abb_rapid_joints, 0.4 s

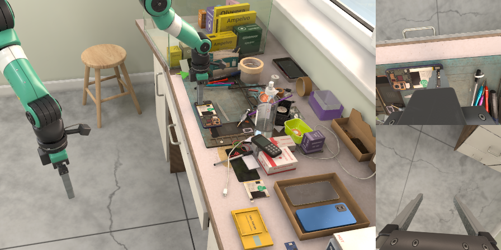R joints -30 45 2 1 -46 107, 335 -5 855, 1 2 -100, 98 21 1, 80. L joints 95 20 30 1 -49 169, -22 500 786, 1 2 -100, -100 9 -1, 7. Torso joints 481. Base. Camera 1065 105 1616, -73 24 -64, 29 96 2
T_ROB_R: MoveAbsJ [-29.8,44.6,2.0,0.7,-45.7,107.4], vmax, fine, tool0;
T_ROB_R: g_MoveTo 80.0;
T_ROB_L: MoveAbsJ [94.8,20.4,30.1,1.2,-49.4,169.3], vmax, fine, tool0;
T_ROB_L: g_MoveTo 7.3;
Set_torso [481.0];
Set_base [0.0,0.0,0.0];

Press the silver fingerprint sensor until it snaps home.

T_ROB_R: MoveAbsJ [-29.8,44.8,1.4,0.8,-45.4,107.4], vmax, fine, tool0;
T_ROB_L: MoveAbsJ [94.8,20.5,29.8,1.2,-49.3,169.3], vmax, fine, tool0;
T_ROB_L: g_MoveTo 8.7;
Set_torso [487.5];
Set_base [0.1,0.0,0.0];
